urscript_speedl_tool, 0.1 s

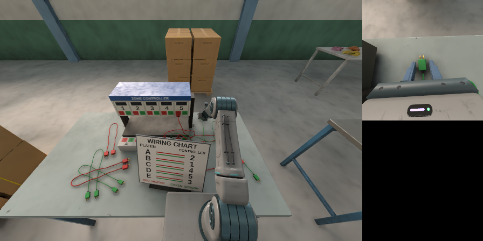R 191 751 796, -5 81 59, 100 0 8, 35. Base. Camera 767, 0 70 71, 100 0 0

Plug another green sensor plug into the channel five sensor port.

speedl(in_tool([0.000, 0.000, 0.000, 0.00, 0.00, 0.00]), a=5)
rq_move(255)
set_base([0.000, 0.000, 0.00])
